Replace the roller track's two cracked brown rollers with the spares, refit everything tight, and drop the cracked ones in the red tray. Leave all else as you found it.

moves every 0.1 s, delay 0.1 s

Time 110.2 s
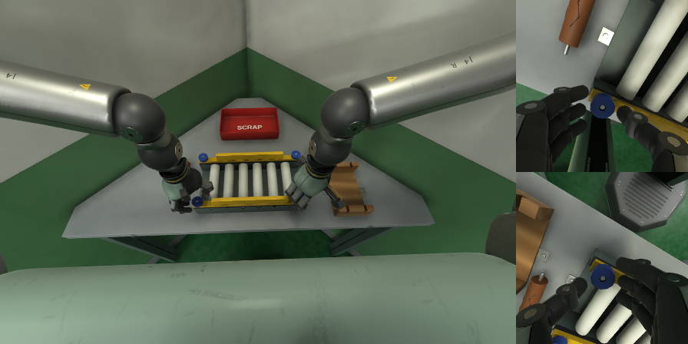C559 R535632308501600501432501427035t500473645i523525647m500526647r477524647e599527311 L454632305501600500583499556035t500527645i523476647m500474646r477475646e388526299 E498559

R500499499500444500500 L501499499500444500500
R501499499501444500500e498495500 L501499499500444500500e499503500
R500499499501446500500 L500499499500445500500
R500499499500445499500 L500499499500444500500
R500500499500444499500e497496500 L500500499500444500500e499503501
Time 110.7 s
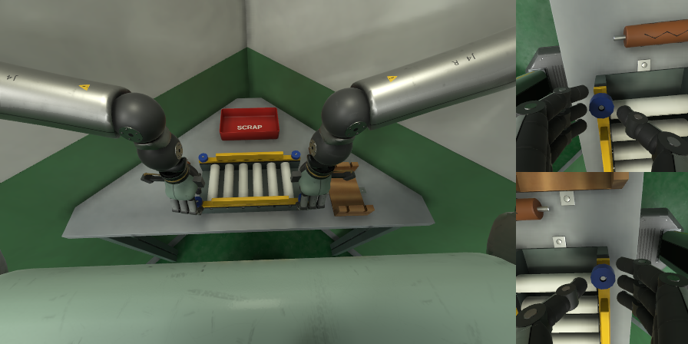C559 R534632308500600501529501404035t500473645i523525647m500526647r477525647e598525310 L454632305501600500492500600035t500527645i523476647m500475646r477475646e388529300 E498559

R500500499500445500500 L500500499500445500500
R500499499500445500500 L500499499499444500500
R500499498500446500500e497495500 L500499499499445500500e499502500
R500499499501445500500 L500499499500444500500
R501500499501445499500 L501499499500444500500
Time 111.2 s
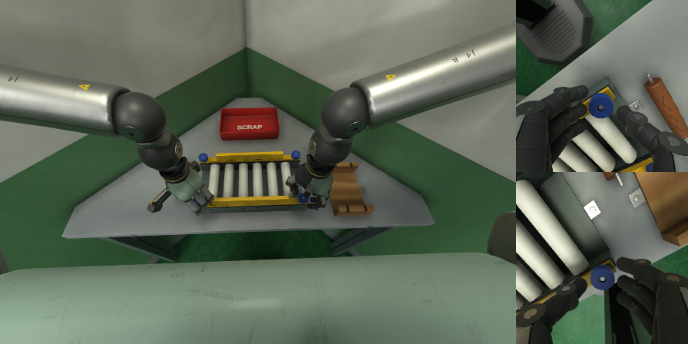C559 R534632308500600501597500475035t500473645i523525647m500526647r477525647e597522310 L454632305501600500410500544035t500527645i523476647m500475646r477475646e387530300 E498559

R500500499500445499500e497496500 L501500498500444499500e499503500
R500499499500445500500 L500500499500444500500
R500499499500445500500 L499499499500444500500
R501499498500444499500e497495500 L500499499500444500500e498503500
R500500498500444499500 L501499499500444500500
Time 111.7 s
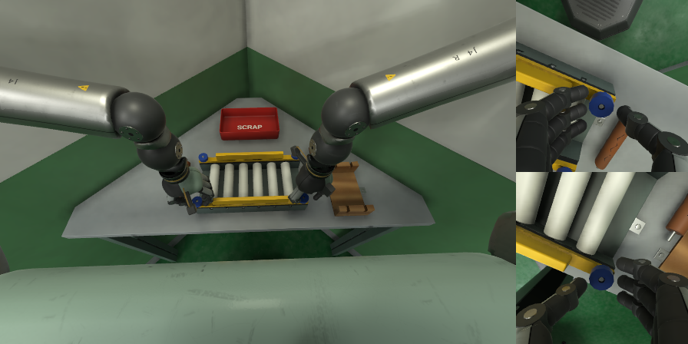C559 R535631308501600501570499571035t500473645i523525647m500526647r477525647e596520310 L454632305501600500417501444035t500527645i523476647m500475646r477475646e387531299 E498559

R500499499500445500500e497495499 L501499499500445499500
R500500499500449500500 L500500499500448499500
R500504499500468500500 L500505499499467500500
R500508499500488500500 L500508499
R501506499 L500506499
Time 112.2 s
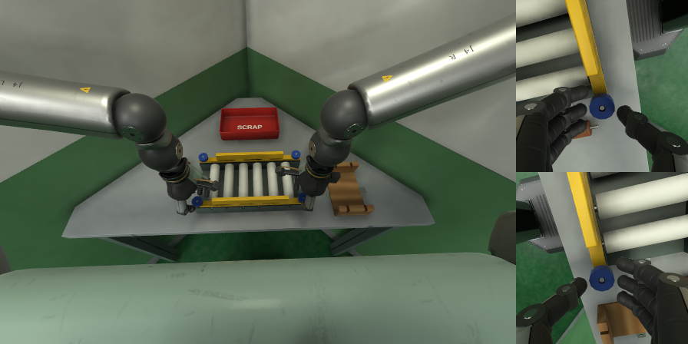C559 R535633308500600501508499600035t500473645i523525647m500526647r477525647e595519311 L454634305501600500474500403035t500527645i523476647m500475646r477475646e386535300 E498559

hold
R500500499 L500500498501500500500
L500499498
R500499499
Rt500502500i500498500m500498500r500498500 Lt500498500i500502500m500501500r500501500
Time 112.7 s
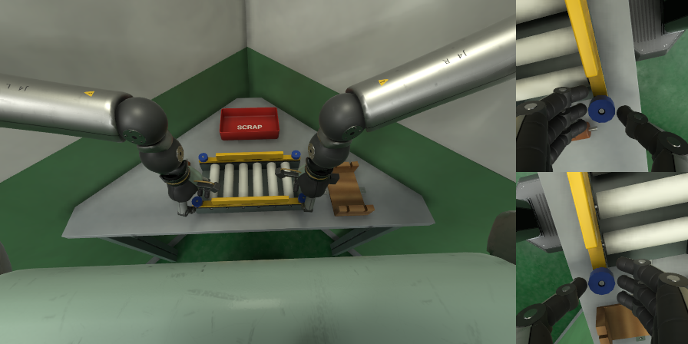C559 R535634308500600501508499600035t500473645i523525647m500526647r477525647e595520311 L454634305501600501474501403035t500527645i523476647m500475646r477475646e386535300 E498559

R500501499t500505500i500494500m500494500r500495500 L501501499t500495500i500505500m500505500r500504500
R500502499 L501502499
Rt500505500i500494500m500494500r500495500 Lt500495500i500505500m500505500r500504500
R500500498t500499500i500495500m500499500r500495500 L500500498t500501500i500505500m500499500r500504500
Rt500507498i500497499m500496499r500498499 Lt500501500r500504500
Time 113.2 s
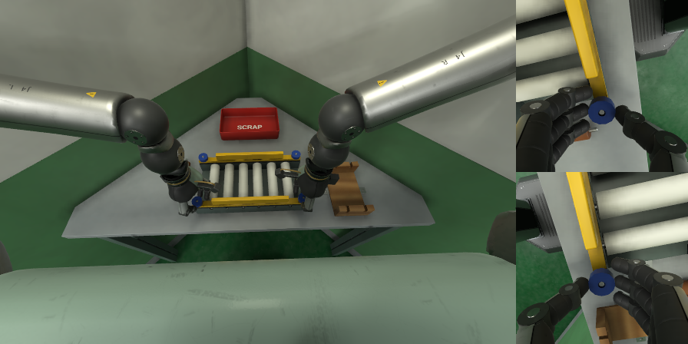C559 R534634308500600501508499600028t500476645i523518647m500522647r477519647e595520311 L454635305501600501474501403029t500523645i523482647m500477647r477480646e386535300 E498559

R500500498500503500500t500519492i500492496m500489496r500492497 L500500498500504500500t500499500i500500499m500501500r500501500e500497500
R500500498500523500500t500530486i500486494m500482493r500487495 L499500498500523500500t500487496i500505498m500508498r500504499e502496500
R499500498500544500500t500530484i500487494m500480492r500487494 L499499498500544500500t500475489i500511496m500515496r500510496
R499499500500554501500t500529485i500490496m500476491r500490496e501504500 L499499499500554500500t500468483i500516494m500520493r500515494
R500499502500555501500t500526487i500495499m500473491 L500499500501555500500t500473485i500512495
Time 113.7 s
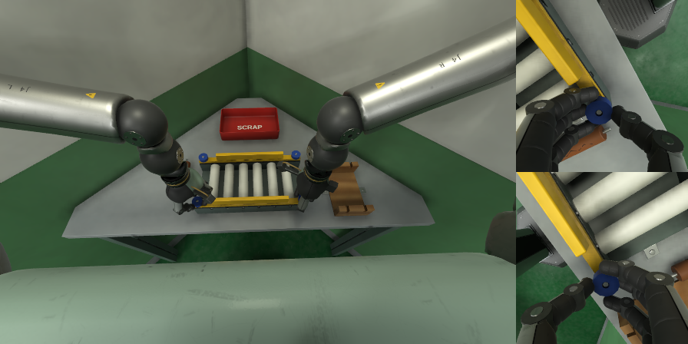C559 R534635307501600500549499587024t500484643i523505641m500525647r477506641e595522312 L454635305501600500436501424024t500517643i523489644m500476647r477487644e386534300 E498559

R501499502500557500500t500524488r500498500 L501499501501556500500t500474486i500507497m500526491r500508497e501495500
R501499502500557500500t500522489i500500501r500500501 L502498502500556501500t500477488i500503499r500503499
R502499502500557501500t500520490i500501501m500474491r500502501 L503498501500556501500t500479490i500501501r500501501
R502499502500557501500t500518492i500503501m500478493r500503501e505504499 L503498500500557501500t500481491i500500501m500526492r500499501e504495503
R503499501500556501500t500516494i500504502m500477493r500504502 L503498500501555500500t500482492i500499501m500525492r500498501
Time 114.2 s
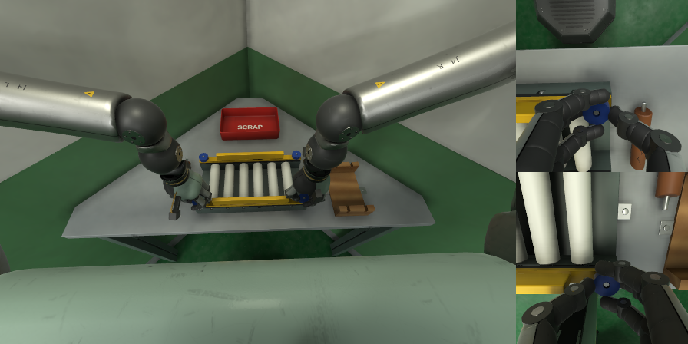C559 R534635308501600500600499491024t500484643i523503641m500525647r477504641e596524312 L453635306501600500404501527024t500515643i523499641m500474647r477497641e387532299 E498559

R503499501500556501500t500515494 L503498499501556500500t500484493i500497501m500522494r500497501
R503499500500556501500t500514494i500503501m500478493e504504499 L503498498500556501500t500486494i500496502m500519495r500496502e505495503
R503499500500556500500t500514494m500479494r500502501 L503499498500556501500t500487495i500496502m500520494r500496502
R503499500500555500500t500513495i500502501m500480494r500502501 L502499498501556501500t500488495e506494503
R502499499501555500500i500502501 L502499497501556501500r500498501
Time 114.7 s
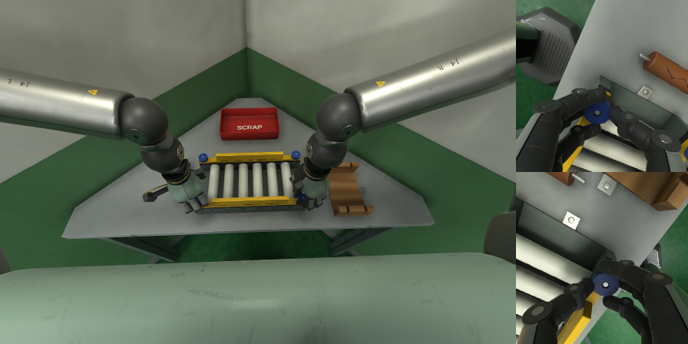C559 R534635309501600500551500414024t500483644i523507643m500525647r477507643e597526311 L454635306502600500465500594024t500516644i523495643m500475647r477492643e388531300 E498559

R502499499501556501500t500512495 L501499497501555501500t500489496i500497501m500518495r500498501
R502499499500557501500t500513495i500500501e505505498 L501499497500556500500t500489496i500498501e503496501
R502499498500556500500 L500499497500556500500t500489496m500517496
R501499498500555500500 L500499498501556500500t500489496m500516496r500499500
R501499498501555500500t500512495e503504499 L500499498501556500500t500490496m500515496r500498500e503495501
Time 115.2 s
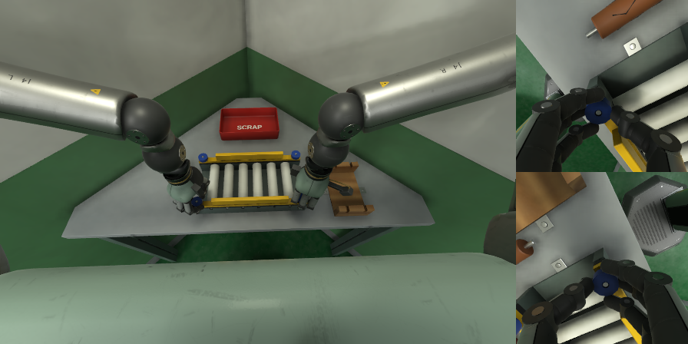C559 R535635309500600500443501418025t500482644i523508644m500524647r477508643e600530311 L455635306501600500571499570024t500518644i523493644m500476647r477490644e389528301 E498559

R501499498501556500500t500511496i500501500m500482495r500502501 L499499498501556501500t500491496i500499500m500514496
R500499498500556501500t500510497m500484496e503503499 L499499498501556501500t500492497
R500499498500556501500t500509497m500483496 L499499498501555500500t500491497
R500499498500555500500i500501500m500482495 L499499498500555500500t500489496m500514496e502495500
R499499498500556500500t500508497i500501500m500484496r500502501 L499499498500556500500t500488495i500501500m500515495r500501500
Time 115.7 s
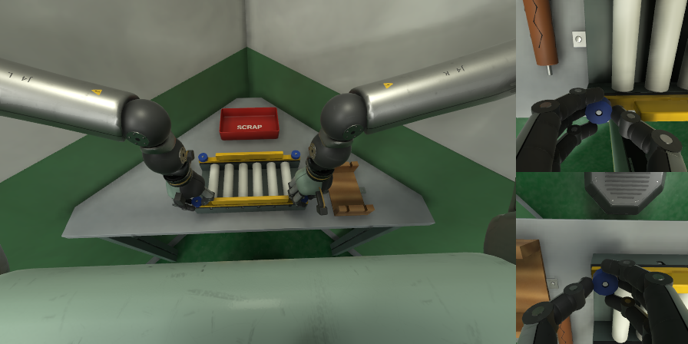C559 R535635308500600501400500508025t500482645i523508644m500524648r477510644e601532311 L455635305501600500597499474025t500518645i523493644m500476647r477489644e391526301 E498559

R499499498500556500500i500502500m500486496e500503501 L499499499501556500500t500487495m500516495r500502500
R499499498500556501500t500508497 L498499499501556500500
R499499499500556501500m500484495r500501500 L498499499501556500500e501495499
R499499499500553500500 L499499499500552500500
R499499499500533500500t500510496i500499500m500484495r500500499 L499499500500533500500
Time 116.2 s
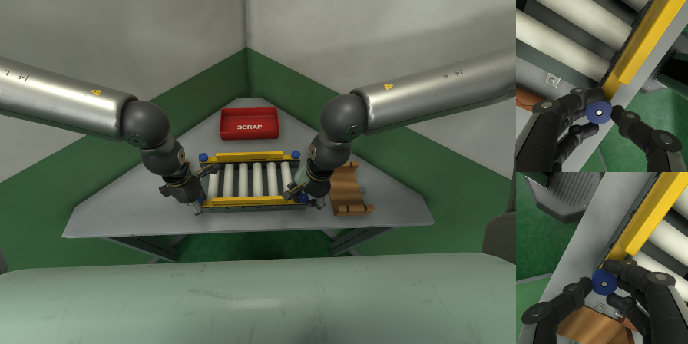C559 R535635308500600501447499585025t500481645i523510644m500523648r477511645e601534311 L454635305501600501536500407024t500518644i523493644m500476647r477490644e391524301 E498559

R500499499500511500500t500512496m500483495r500499500 Lt500489496m500515496r500499500
Rt500513496i500498500r500498500 L500499500500502500500
Rt500514495r500498500 Lt500490497i500499500m500514496
R500499500t500513495m500482494
Rt500509497m500488497 L500498500t500493497m500511497
R499495501t500503499m500496499r500501500 L500494501t500497499i500500501m500504499
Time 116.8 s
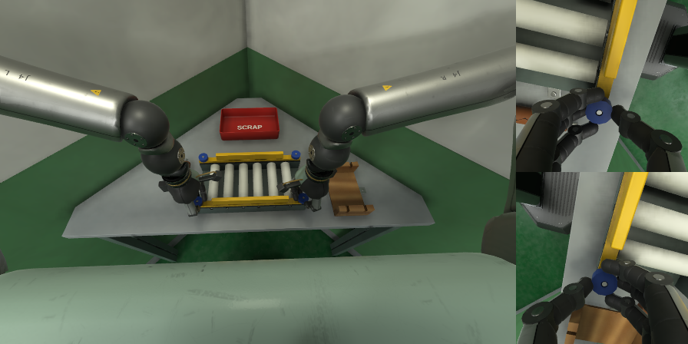C559 R535635308500600501464500593025t500481645i523508644m500523648r477509644e601535311 L454635305501600500517500402025t500519645i523493644m500476647r477490644e392524301 E498559

R499490502500496500500t500499500i500501500m500501500 L500490502501496500500t500500499i500500501m500499500
R499490502501477500500i500502500r500502500e500488498 L500490502501477500500i500499500r500499500
R500494500501457500500t500500499m500502500r500502500e498490499 L500494500500456500500t500499499m500498500e498498498
R500498499500446499500t500499500i500504501m500502500r500504501e498495500 L500498499499445500500t500501500i500498499m500498500r500498500e498502500
R500499499500445499500t500495500i500511501m500504499r500510501 L500499499499445500500t500505500i500489501m500496499r500491501
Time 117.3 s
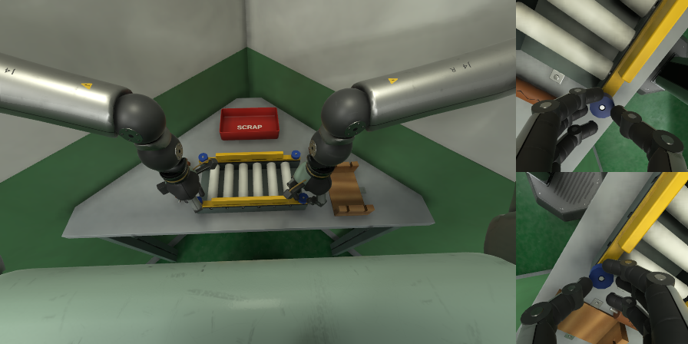C559 R534632308500600501421499562028t500479645i523510645m500525648r477512645e601531311 L454632305501600500566500425027t500519644i523492644m500475647r477489644e391522300 E498559

R500500499500444499500t500494500i500513502m500504499r500512502 L500500499500445500500t500507501i500485503m500495500r500488502e497503500
R500499499500443499500i500511501m500502499r500510501 L500500499500444500500i500486503m500497500r500489502
R500499498500445500500i500507501r500506501e499494499 L500499498500445500500m500499500
R500499498500445500500m500498500 L500499498500444500500i500495500m500502499
R500499499500444500500m500498500r500502500 L500499499500444500500m500503499r500498500e500504501
